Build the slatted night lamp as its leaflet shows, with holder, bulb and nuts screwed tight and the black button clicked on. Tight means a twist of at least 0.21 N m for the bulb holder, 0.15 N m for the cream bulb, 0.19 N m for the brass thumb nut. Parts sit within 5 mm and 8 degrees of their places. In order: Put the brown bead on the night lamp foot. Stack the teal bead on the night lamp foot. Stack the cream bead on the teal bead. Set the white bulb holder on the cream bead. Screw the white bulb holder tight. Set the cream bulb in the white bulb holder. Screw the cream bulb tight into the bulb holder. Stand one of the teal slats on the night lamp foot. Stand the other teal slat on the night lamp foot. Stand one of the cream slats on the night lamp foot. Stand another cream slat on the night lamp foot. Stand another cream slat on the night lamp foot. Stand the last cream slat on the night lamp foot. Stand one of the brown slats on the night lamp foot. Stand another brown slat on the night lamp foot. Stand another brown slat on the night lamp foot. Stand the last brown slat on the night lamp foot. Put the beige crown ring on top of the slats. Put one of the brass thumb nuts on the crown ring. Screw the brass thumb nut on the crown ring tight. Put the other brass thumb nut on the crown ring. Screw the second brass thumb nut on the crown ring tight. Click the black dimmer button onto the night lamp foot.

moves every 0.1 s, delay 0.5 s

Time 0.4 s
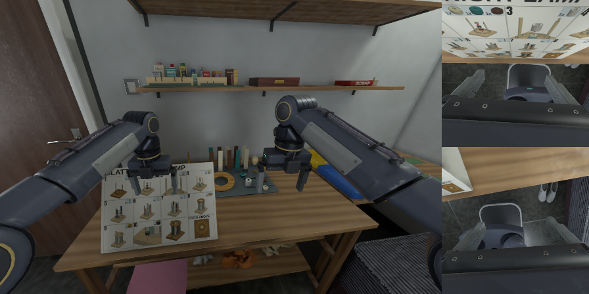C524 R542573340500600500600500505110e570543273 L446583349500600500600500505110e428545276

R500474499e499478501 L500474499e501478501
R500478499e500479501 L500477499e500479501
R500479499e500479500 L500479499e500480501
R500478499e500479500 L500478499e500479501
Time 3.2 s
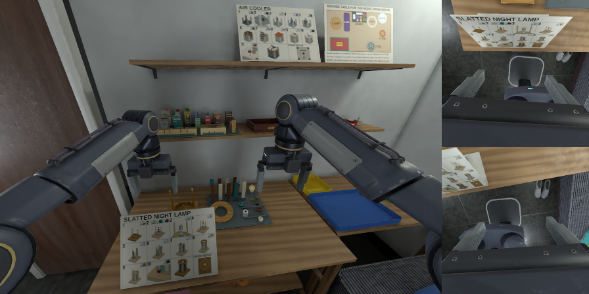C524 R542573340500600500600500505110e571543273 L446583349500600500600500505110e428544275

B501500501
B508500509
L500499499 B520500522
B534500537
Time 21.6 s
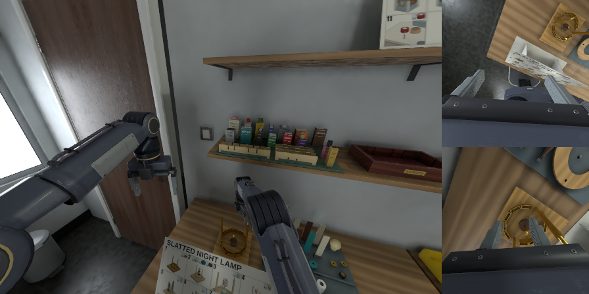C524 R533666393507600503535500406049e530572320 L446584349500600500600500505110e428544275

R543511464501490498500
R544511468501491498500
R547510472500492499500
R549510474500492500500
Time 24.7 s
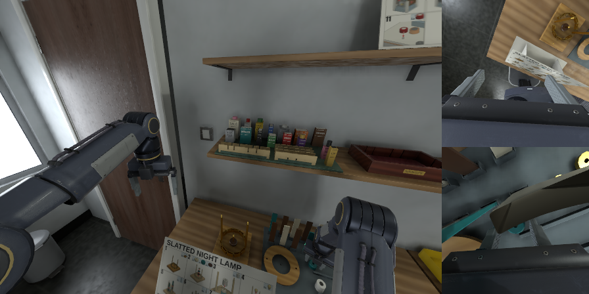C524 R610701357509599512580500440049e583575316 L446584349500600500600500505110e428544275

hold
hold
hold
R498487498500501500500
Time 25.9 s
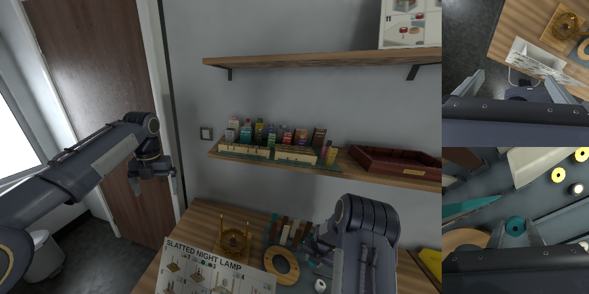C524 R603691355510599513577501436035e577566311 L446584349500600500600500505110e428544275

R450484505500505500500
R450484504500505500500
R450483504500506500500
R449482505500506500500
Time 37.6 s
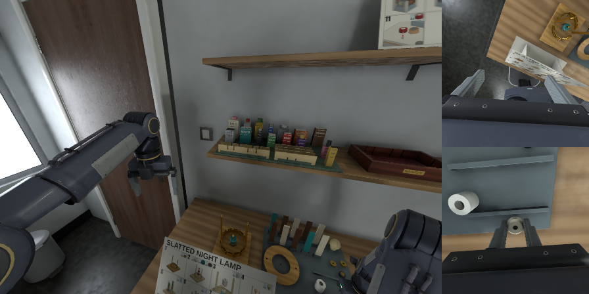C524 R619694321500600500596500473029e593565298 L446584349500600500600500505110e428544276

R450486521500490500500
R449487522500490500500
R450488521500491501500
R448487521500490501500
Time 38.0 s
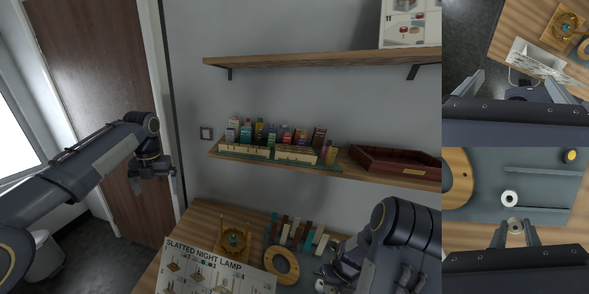C524 R600684329500600500599500487029e580556297 L446583349500600500600500505110e428544275

R450487521500490500500
R449486522500490500500
R449487522500490500500
R449487522500489500500
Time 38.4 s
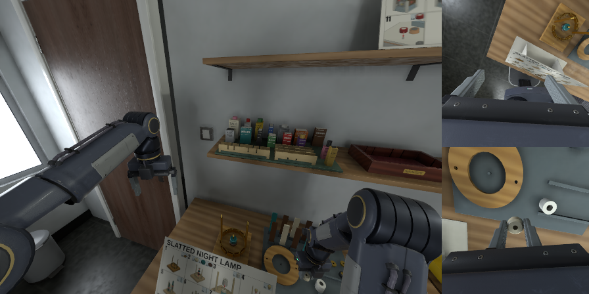C524 R579679338500600500600500502029e569553299 L446584349500600500600500505110e428544275

R450488521500490501500
R449487522501490501500
R449487523501490500500
R450487525500490500500
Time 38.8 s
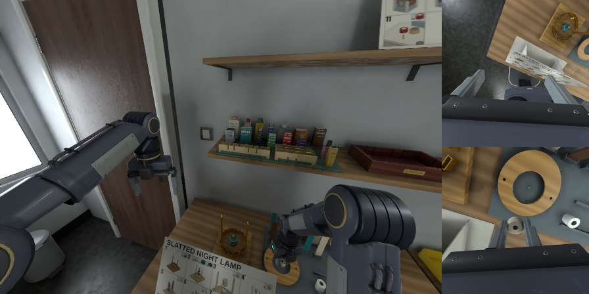C524 R558673348501600500599499516029e558552301 L446584349500600500600500505110e428544275

R454490529500491500500
R457494534500491501500
R466502538500491501500
R476509540501491500500
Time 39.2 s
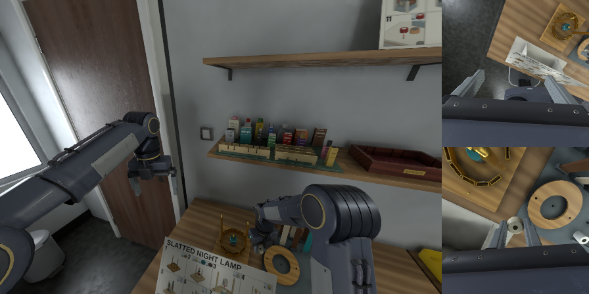C524 R534667359501600500595499533029e549553304 L446584349500600500600500505110e428544275

R488518532501494500500
R497525522
R502528510501501501500
R502525503501503501500
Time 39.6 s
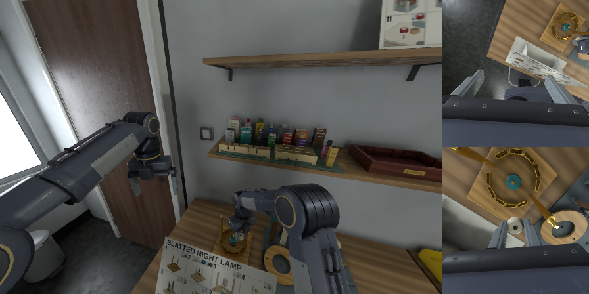C524 R519666372500600499590500543029e540560312 L446584349500600500600500505110e428544275

R501515500
R501505499500501500500
hold
R501499499
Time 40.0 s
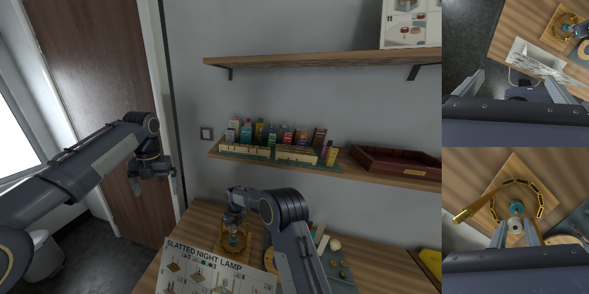C524 R516676382500600500588500548029e536571321 L446584349500600500600500505110e428544275

hold
hold
hold
R501499499
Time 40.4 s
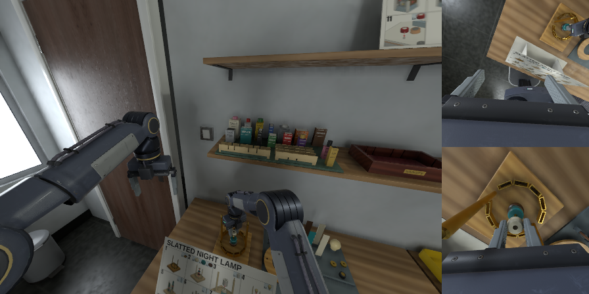C524 R516680382500600500589500546029e536573323 L446584349500600500600500505110e428544275

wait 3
R500500499
R500501499
R500503499
R500504499
R500504499
R500504499
R501504499
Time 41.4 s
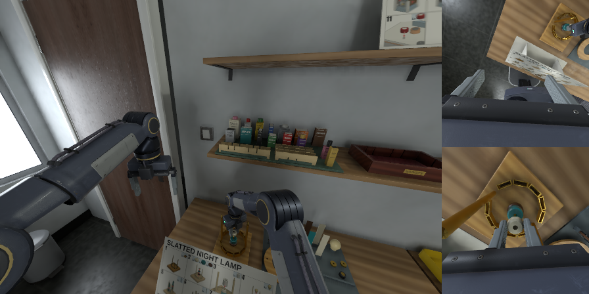C524 R516680382500600500589500546029e536573323 L446584349500600500600500505110e428544275

R501504499
R500503499
R500501499
hold
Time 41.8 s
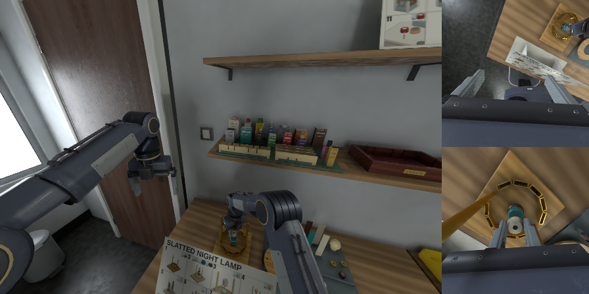C524 R516682382500600500589500546029e535574323 L446584349500600500600500505110e428544275

hold
hold
R500504499
R500509499e494506503
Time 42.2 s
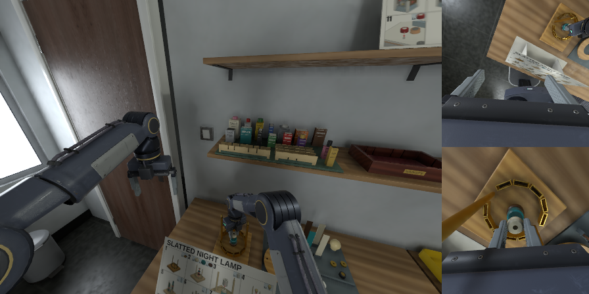C524 R516683382500600500589500546029e535575324 L446584349500600500600500505110e428544275

R501511499e494508504
R500510499e497507504
R501508499
R501504499
hold
R500500499
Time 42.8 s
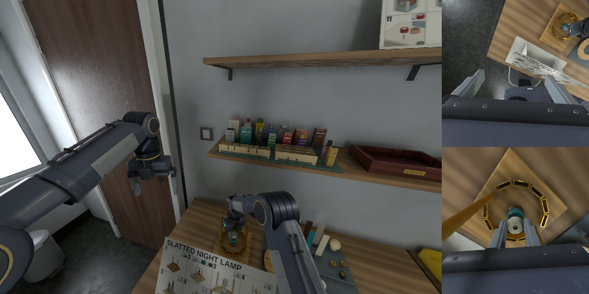C524 R516686382500600500589500546029e534577325 L446584349500600500600500505110e428544275

hold
hold
R500499499500500500515
R500499499500500500513
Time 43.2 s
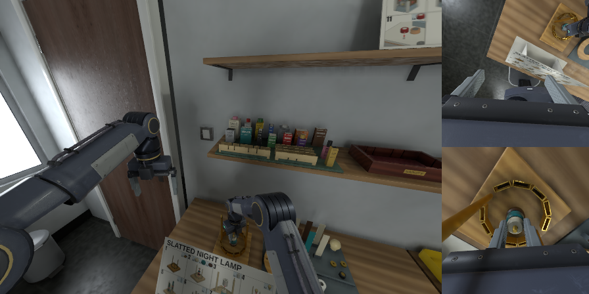C524 R516689382500600500589500546029e534578326 L446584349500600500600500505110e428544275

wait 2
R501497499
R501484499500498500500
R502469500500495500504
R506456501501490500500
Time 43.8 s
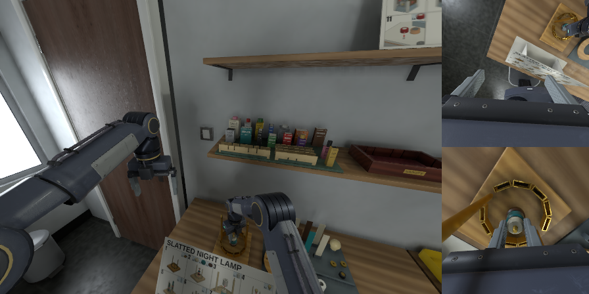C524 R516689382500600500589500546044e534578326 L446584349500600500600500505110e428544275

R512449502500487500500
R519448501500489500500
R524452498500491500500
R527461489500492500500
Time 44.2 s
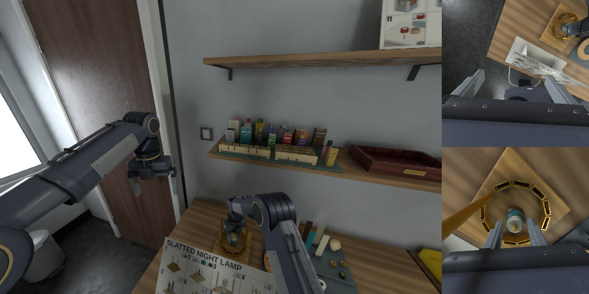C524 R516685382500600500588500548042e535575323 L446584349500600500600500505110e428544275

R529471481500493500500
R534484472499494499500
R539495467499494499500
R543506467500496500500
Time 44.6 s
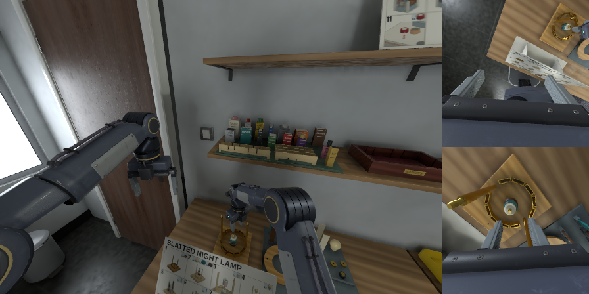C524 R522664383500600501579500561046e543564316 L446584349500600500600500505110e428544275

R546512470500498500500
R548516473500498500500
R548516475500498500500
R548517475500497500500
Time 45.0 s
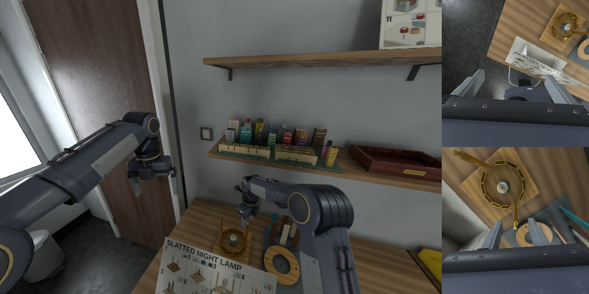C524 R535654374500600500573500569046e553555307 L446584349500600500600500505110e428544275

R548517475500496500500
R547517475500496500500
R547518476500496499500
R548519476500496499500
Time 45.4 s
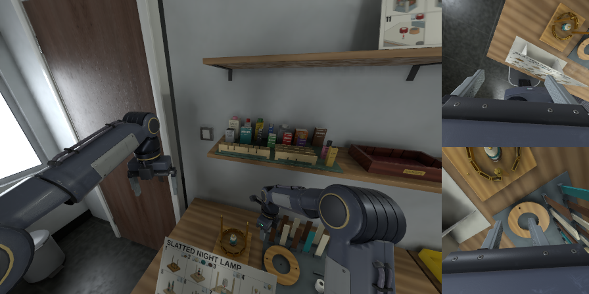C524 R554659362500600501569500572046e564552300 L446584349500600500600500505110e428544275

R547520476500495500500
R544523477500495500500
R541528478500495500500
R536531481500496499500
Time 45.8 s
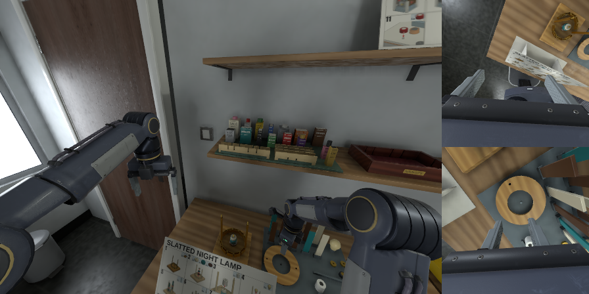C524 R574667352500600501566500575046e573553296 L446584349500600500600500505110e428544275

R531531484500496499500
R522529488
R513524493500498500500
R505513497
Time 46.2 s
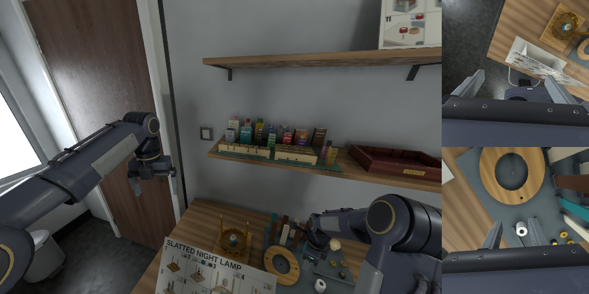C524 R594677343500600500560500580046e583557296 L446584349500600500600500505110e428544275

R501503498
R499499499
hold
hold
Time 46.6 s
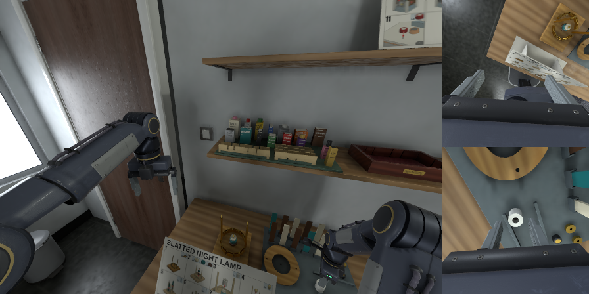C524 R605690337500600500556500583046e590564300 L446584349500600500600500505110e428544275

hold
hold
R499498500
hold
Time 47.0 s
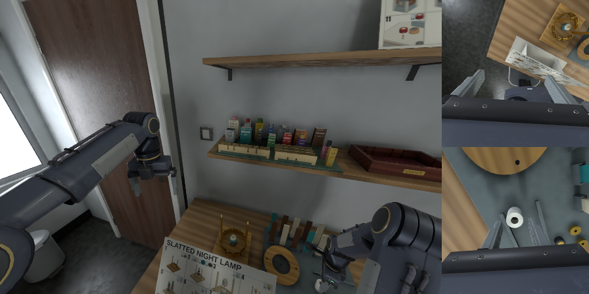C524 R606692336500600500555500583046e590565301 L446584349500600500600500505110e428544275

R499499499
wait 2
R499508499
R498516499
R498517499
R499513499500500500477
R500507499
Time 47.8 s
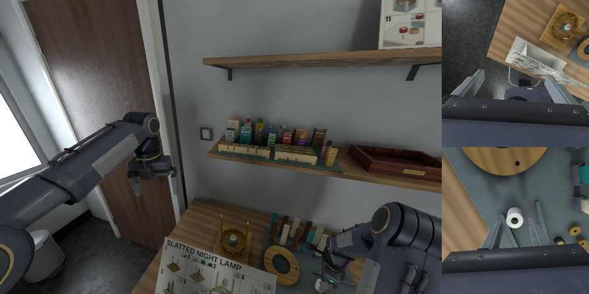C524 R606692337500600500555500583046e590565301 L446584349500600500600500505110e428544275

hold
hold
R499499499
hold
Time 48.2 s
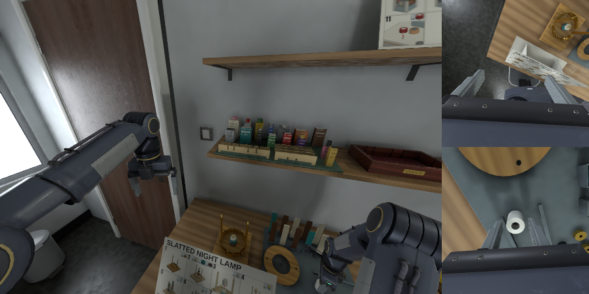C524 R605698336500600500555500583046e592569304 L446584349500600500600500505110e428544275

hold
hold
hold
R498486500501498500500
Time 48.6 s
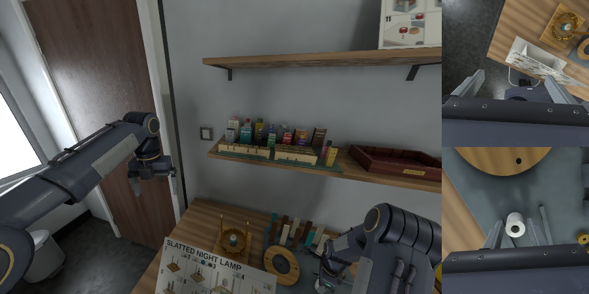C524 R605699336500600500555500583033e592570305 L446584349500600500600500505110e428544275

R495472501501495500500e489481488
R484465504500490500500e483476486
R471465507499486500500
R462468511500484500500
R457473512500483500500
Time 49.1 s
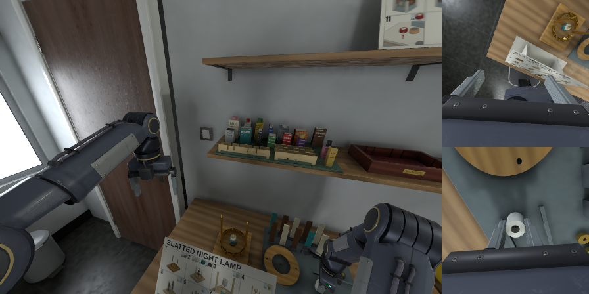C524 R605697336500600500554500584032e591569304 L446584349500600500600500505110e428544275

R452477514500483500500
R450481514500483500500
R449482515500482500500
R450483515500482500500
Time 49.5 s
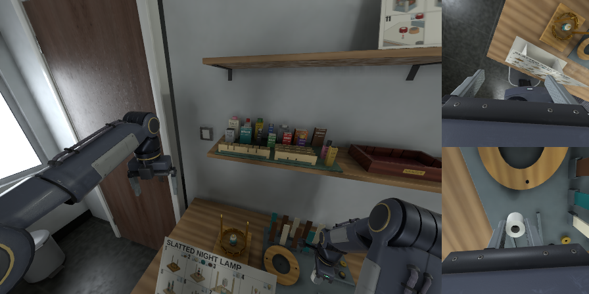C524 R595683340500600500538500592032e584559298 L446583349500600500600500505110e428544275

R449483515500483500500
R450484515500483500500
R450484515500483500500
R451485516500483501500
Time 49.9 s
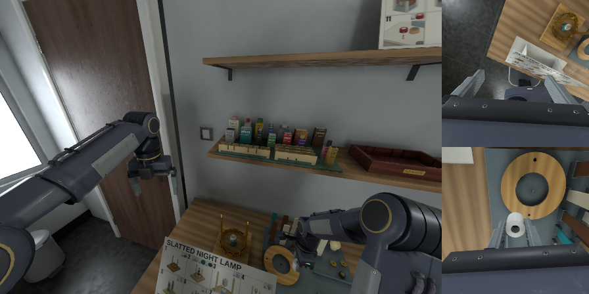C524 R575675346500600500514500599032e576554297 L446584349500600500600500505110e428544275

R451486517500483501500
R452487519500483500500
R452489524500483500500
R456493529500483500500
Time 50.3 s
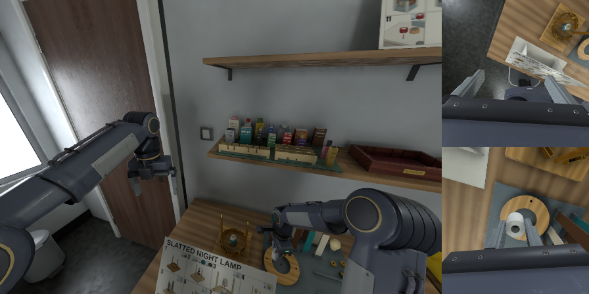C524 R553668353501600500488500599032e569553300 L446583349500600500600500505110e428544275

R460501534500483500500
R467510537501484501500
R474519536501485501500
R481525530501486500500
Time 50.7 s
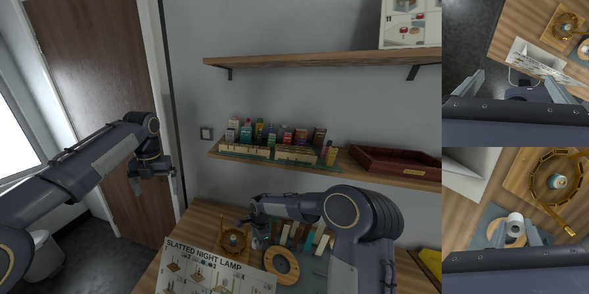C524 R533663362500600500464500593032e561556306 L446583349500600500600500505110e428544275

R490526518501490500500
R496523508501494500500
R500514502
R501505500
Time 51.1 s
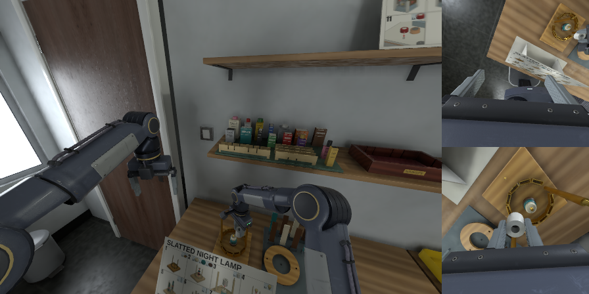C524 R518666377500600499443500582032e553567319 L446584349500600500600500505110e428544275

hold
hold
hold
hold
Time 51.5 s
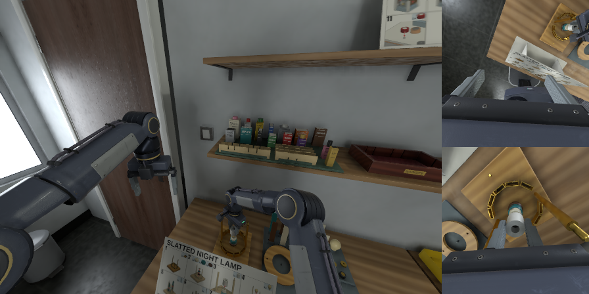C524 R515676382501600500434500575032e550575325 L446583349500600500600500505110e428544275

hold
R501499499
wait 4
R500501499
R500503499
R501504499
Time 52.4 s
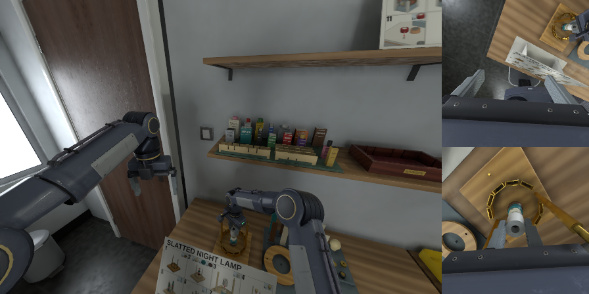C524 R515676382500600500434500576032e550575325 L446584349500600500600500505110e428544275

R501504499
R500504499
R500504499
R500504499
R500504499
R500504499
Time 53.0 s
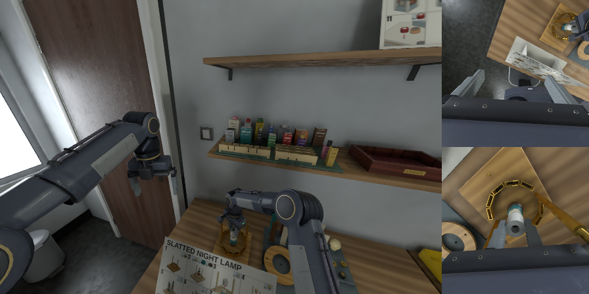C524 R516677382500600500434500576032e550576326 L446584349500600500600500505110e428544275

R500503499
hold
hold
R500499499
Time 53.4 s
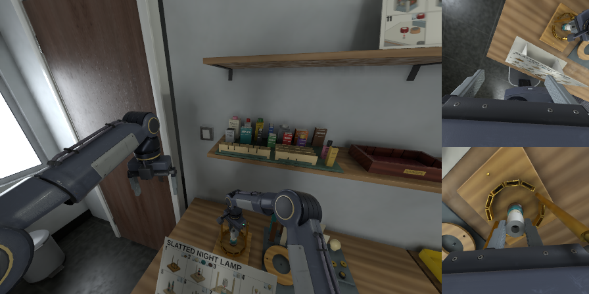C524 R515679382500600500434500576032e550577326 L446584349500600500600500505110e428544275

hold
hold
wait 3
R500500499500522501500
R500500499500545501500
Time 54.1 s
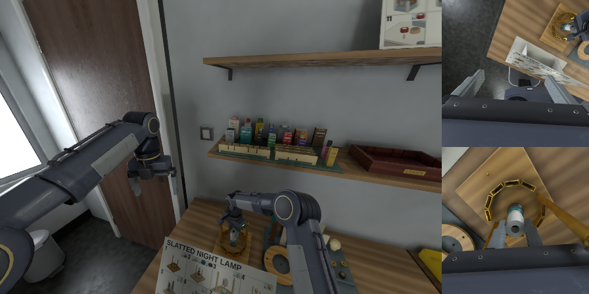C524 R516680382500600500434500576032e549577326 L446584349500600500600500505110e428544275

R500500499500556500500
R500500499500557500500
R500500499500556500500
R500500499500557500500
R500500499500556500500
R500500499500557500515
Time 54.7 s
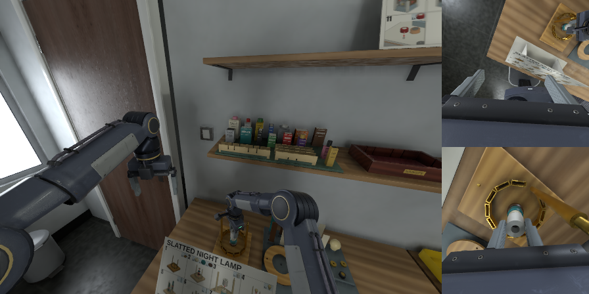C524 R516680382500600500481500598032e546576326 L446584349500600500600500505110e428544275

R500500499500557500507
R500500499500552500500
R500500499500525500500
R501500499500497500500
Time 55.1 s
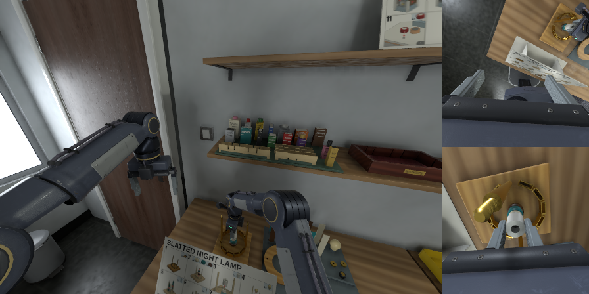C524 R516680382500600500559500581032e539574324 L446584349500600500600500505110e428544275

R501500499500484500500
R501499499501481500500
R500499499501481500500
R500499499500479500500
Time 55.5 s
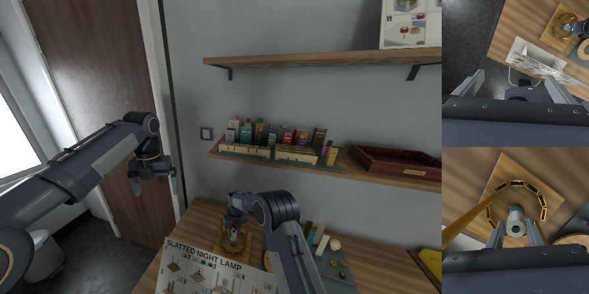C524 R515680382500600500596500528039e533573322 L446584349500600500600500505110e428544275

R501499499500467500500
R501499499500452500500
R501499499500445500500e513504504
R500499499500444500500
